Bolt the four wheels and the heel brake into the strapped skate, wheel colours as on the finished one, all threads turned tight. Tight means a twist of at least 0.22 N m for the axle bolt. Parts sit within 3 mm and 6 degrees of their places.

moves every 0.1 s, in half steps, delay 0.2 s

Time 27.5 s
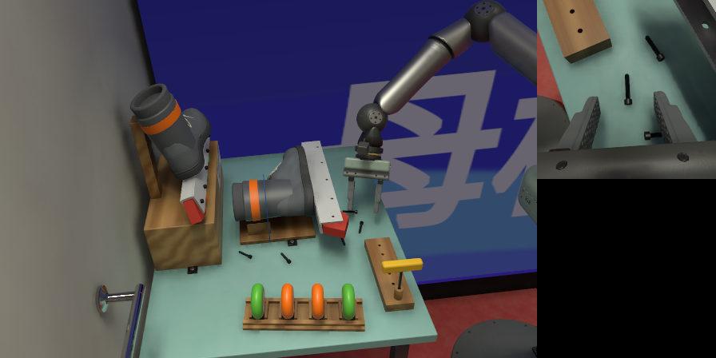C536 R543695484484582444404500527052e624602547

R496536489
R498526493
R500512497
hold
hold
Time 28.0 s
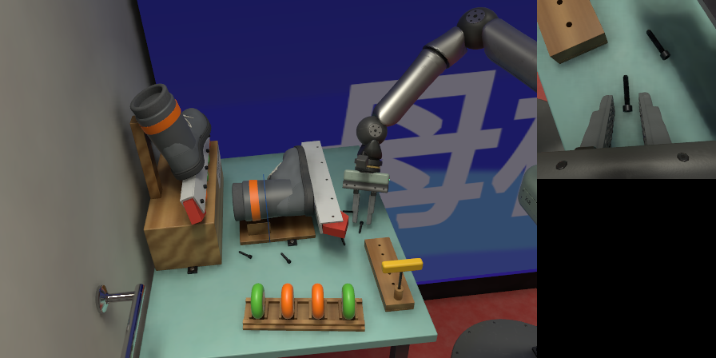C536 R542704482484582445404500529024e620606547

R500500500500502500476
hold
hold
hold
R500488500
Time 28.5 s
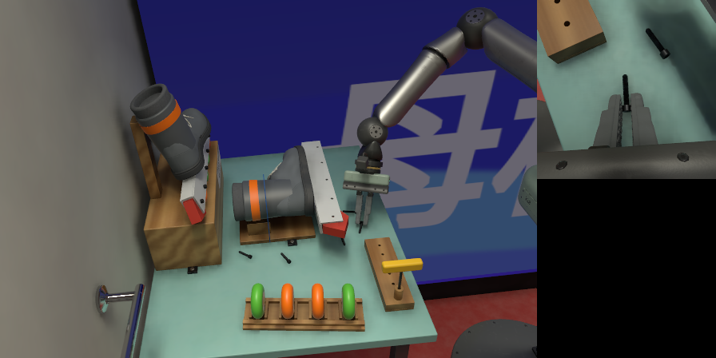C536 R542704482483582445404500530009e620605547

R498468499502498501500
R496450499512494510500
R491440498527488521500
R490438496539482528500
R490442496545478531500
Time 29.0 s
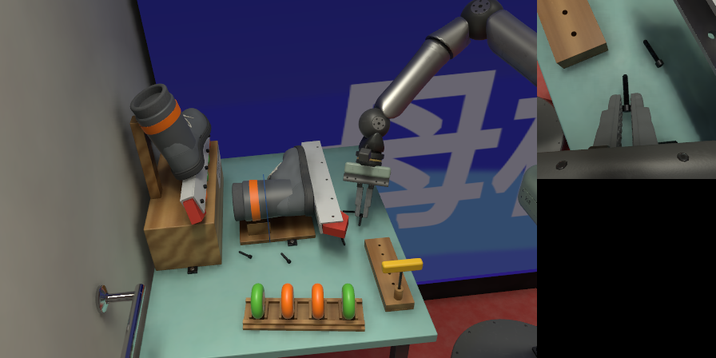C536 R541694482479585453404489524009e621592543

R490444499547478528500
R489444498549478526500
R487446497550478522500
R485444495552478519500e489402338
R482444490552478516500e498430358
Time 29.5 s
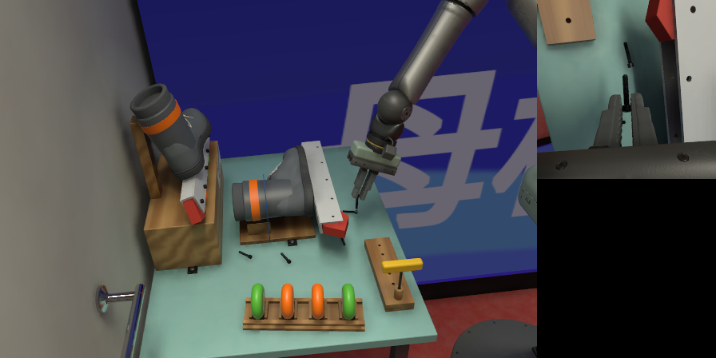C536 R538678481462591487409460492009e616556509

R480448483553478512500e499454385
R473456476555478510500e491476413
R469470468556480509500
R466482463557482504500
R466490460558482500500
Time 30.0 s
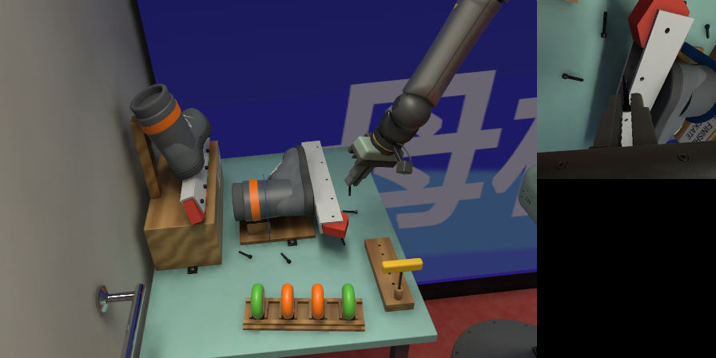C536 R532666475450584523419465453009e614545480

R466494457557484499500
R465494454555486497500
R471502460544490495500
R479514469524496497500
R487518484
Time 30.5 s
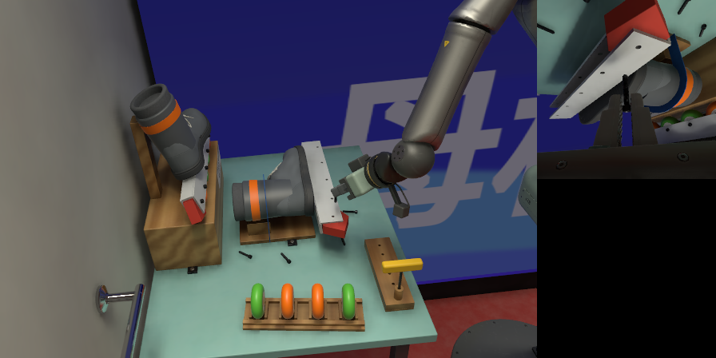C536 R523664463446565554427497431009e598554466

R495510493
R498502499500500500500
hold
hold
R502500501
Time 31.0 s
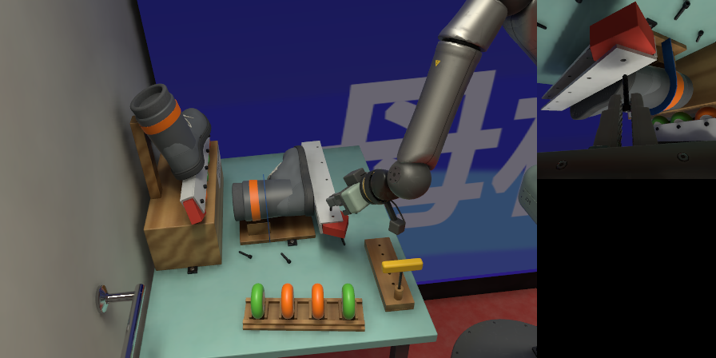C536 R521666461446563556428500431009e594557464

hold
R501502498
R503506497
R504508495500500497500
R504510495
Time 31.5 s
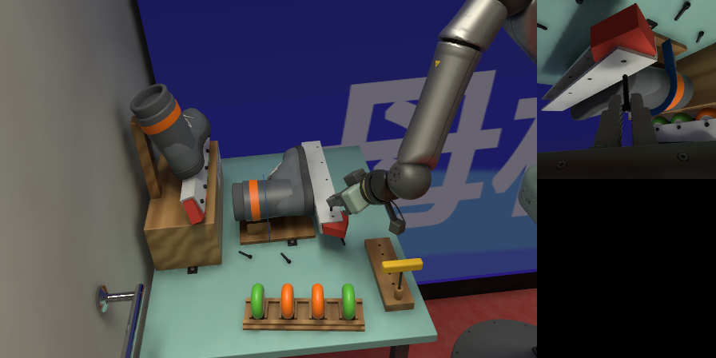C536 R521667461446563556427500431009e594558464

R504510495500500497500
R503510497
R501510498
R500510500
R500508500
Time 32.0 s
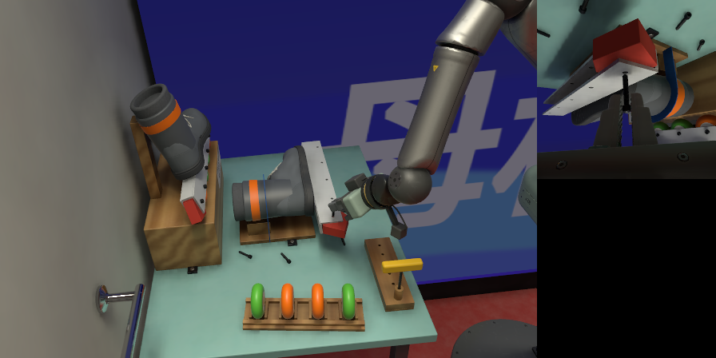C536 R522670460448564556427501431009e592559463

R500508500
R500510500
R500510500
R500510500
R500510500e492510506
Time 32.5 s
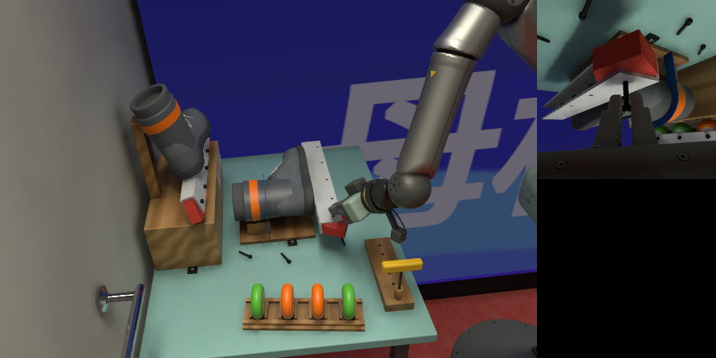C536 R522672460448564556428501431009e591561463

R500510500
R500508500
R500508500
hold
hold
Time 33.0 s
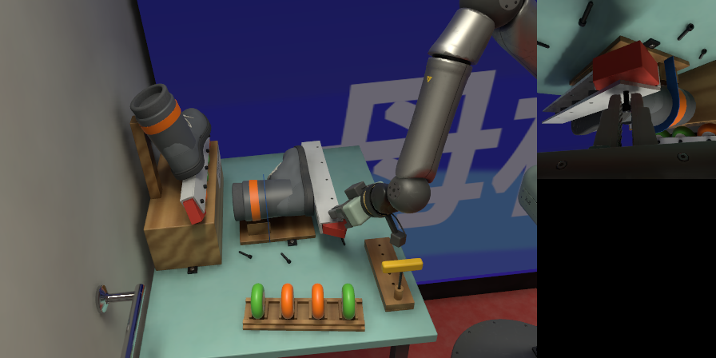C536 R522675460448564556427501431009e589563464

hold
R500500500500500500537
hold
hold
hold
R501496496
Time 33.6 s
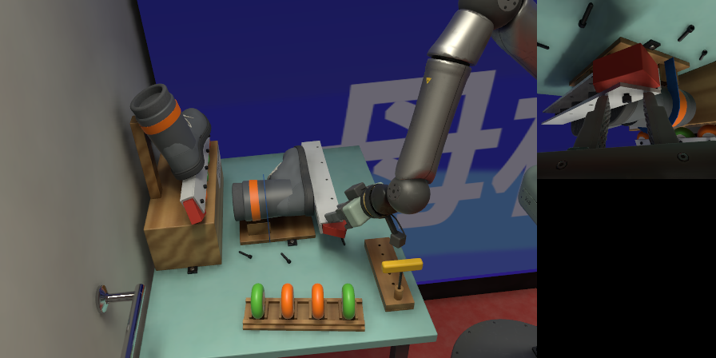C536 R522675460448564556428501431046e589563464

R507482485494502500500
R509474474484504500500
R505486467464508498500
R500502460450512497500
R500506460446516495500
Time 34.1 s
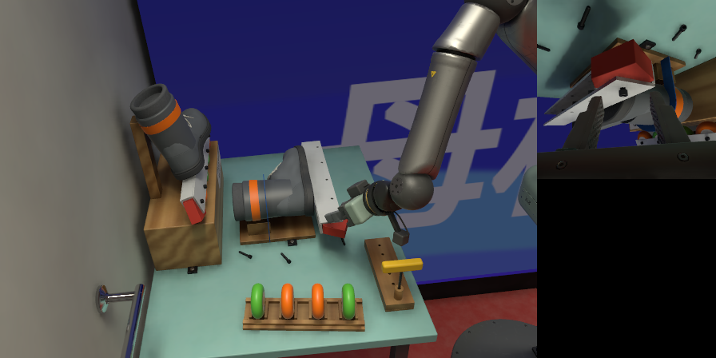C536 R523671456449569551426495433046e593558466

R501506459446516493500
R501506459445518490500e507500553
R501506459446520486500e500510561
R501508459448520484500e495520564
R501508459449520482500
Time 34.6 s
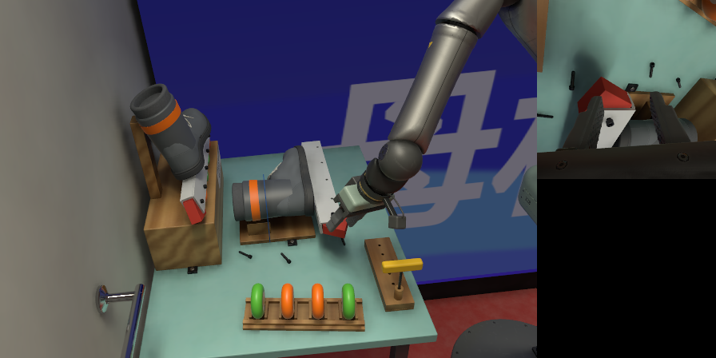C536 R524673444460590517415471455046e596557478

R503508460450520478500
R503508460453520475500
R504508459454520474500
R504508459455520469500
R503508460456520468500
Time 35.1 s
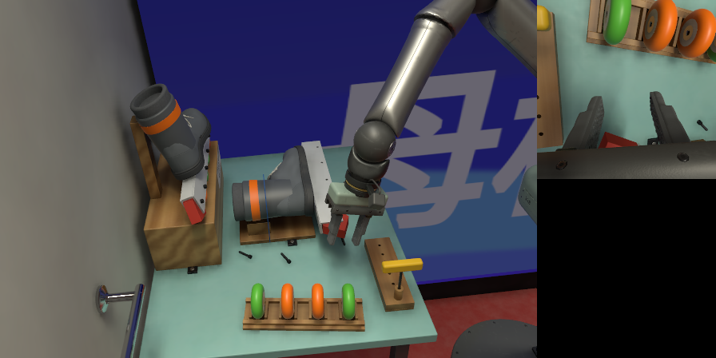C536 R524675433479595479404476487046e592570498

R503512460462518470500
R502520464476512479500
R501522472488506490500
R500514484495502496500
R501504496
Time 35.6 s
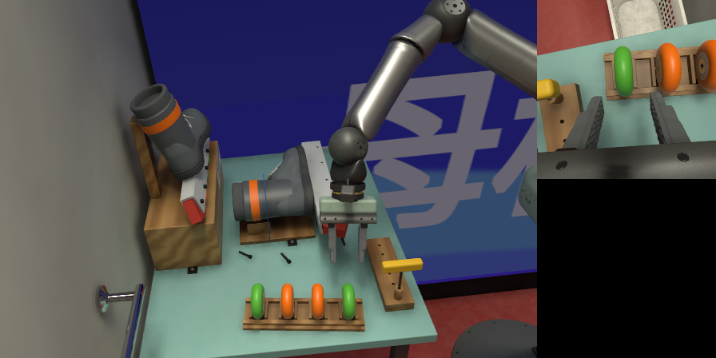C536 R525678422496587451400499507046e585587507

hold
hold
hold
R498514493
R497530485e485522493
R499538480
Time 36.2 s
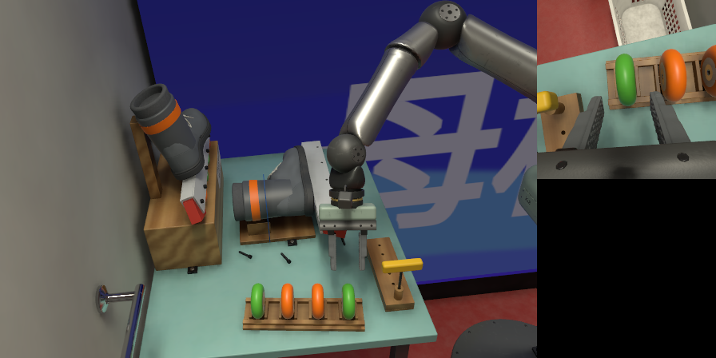C536 R525680421496587450400500508046e584588507

R500538479
R499532480
R499524486
R501514493
hold
